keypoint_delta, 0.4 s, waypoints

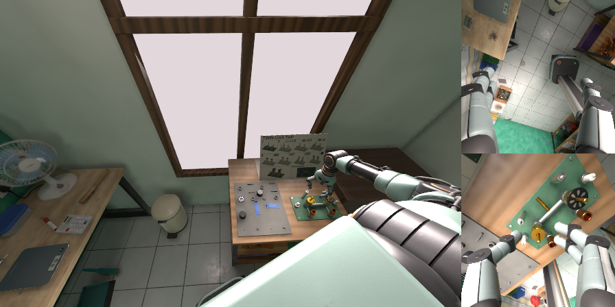R 455 717 424, 4 100 -4, 77 -5 -64, 49, tips 0 -34 145, 12 33 147, -12 33 147. L -554 341 26, 0 100 1, 90 -1 43, 126, tips 0 75 145, 12 -74 147, -12 -74 147. Base. Head -26 46. Camera 862, 0 72 70, 100 0 0

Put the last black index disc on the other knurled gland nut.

R362516520498500508498501494t500500500i500500500m500500500 L500500500500499500500499500 B500500500
